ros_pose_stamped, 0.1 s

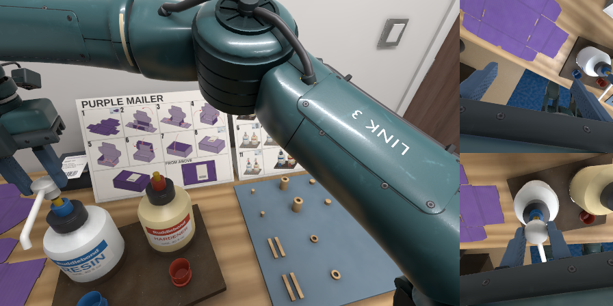R 422 170 261, 0 0 -100, 6 -100 0, 32. L 412 442 423, 0 0 -100, 16 -99 0, 110. Base. Head -19 36. Camera 112 -28 487, 76 -26 -59, -32 -95 0
right_pose: {position: {x: 0.4221, y: 0.1698, z: 0.2606}, orientation: {x: 1.000, y: 0.031, z: 0.000, w: 0.001}}
right_gripper: {position: 0.0322}
left_pose: {position: {x: 0.4119, y: 0.4420, z: 0.4230}, orientation: {x: -0.997, y: -0.082, z: 0.002, w: 0.000}}
left_gripper: {position: 0.1100}
base: {forward: 0.0000, left: 0.0000, turn_left: 0.000}
head: {pan: -0.328, tilt: 0.637}

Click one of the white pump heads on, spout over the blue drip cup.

right_pose: {position: {x: 0.4221, y: 0.1697, z: 0.2573}, orientation: {x: 1.000, y: 0.031, z: 0.000, w: 0.001}}
right_gripper: {position: 0.0225}
left_pose: {position: {x: 0.4118, y: 0.4421, z: 0.4229}, orientation: {x: -0.997, y: -0.082, z: 0.002, w: 0.000}}
head: {pan: -0.326, tilt: 0.636}
